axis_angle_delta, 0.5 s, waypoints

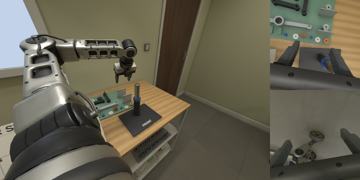R 100 -500 791, 0 0 -100, -87 -50 0, 110. L 326 538 1069, 6 48 -87, 99 -12 0, 68. Base. Head 55 30. Camera 92 74 1292, 50 71 -50, 82 -57 0

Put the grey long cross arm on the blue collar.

right position: 0.0 0.0 0.0
left position: -7.1 5.2 -7.2; rotation: -0.29 -0.06 0.95 37.3
base: 0.0 0.0 0.0
